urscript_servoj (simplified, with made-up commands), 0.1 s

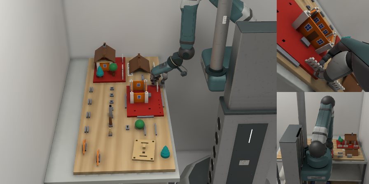R joints -77 40 141 -43 -15, 150 401 54, 18 7 -98, 2 100 8, 6, tips 15 32 125, 16 62 126, 6 43 73. Torso joints 687. Base. Camera -1365 524 1118, 81 -1 -59, -2 -100 -1
servoj([-1.3363, 0.6959, 2.4584, -0.7571, -0.2662])
rq_move(238)
set_thumb([0.015, 0.032, 0.125])
set_index([0.016, 0.062, 0.126])
set_middle([0.006, 0.043, 0.073])
set_torso([0.687])
set_base([0.000, 0.000, 0.0000])

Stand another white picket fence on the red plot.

servoj([-1.3267, 0.5971, 2.4848, -0.6869, -0.2791])
rq_move(240)
set_index([0.015, 0.062, 0.126])
set_middle([0.006, 0.044, 0.074])
set_base([0.000, 0.000, -0.0004])
